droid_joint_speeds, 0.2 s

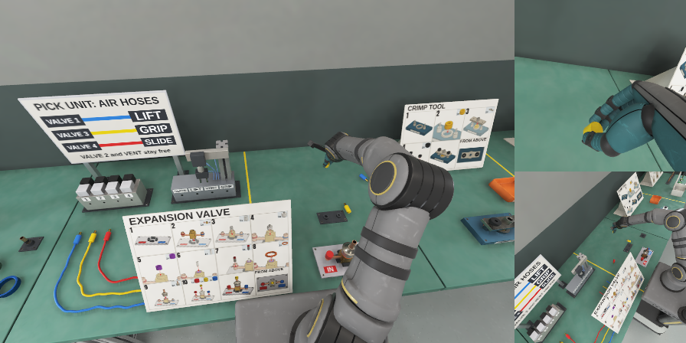R joints 39 38 28 91 -61 26 79, 599 -180 143, 16 14 -98, 68 -73 0, 11, tips 13 27 104, 17 50 105, 3 50 105. Torso joints 585. Base. Camera 20 150 738, 69 -8 -72, -11 -99 0

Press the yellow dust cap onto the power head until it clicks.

[-0.04, -0.60, -0.29, 0.71, -0.10, 0.07, 0.82, 1.00, 0.000, 0.000, 0.000, 0.000, 0.000, 0.000, 0.000, 0.000, 0.000, 0.000, 0.000, 0.000, 0.00]
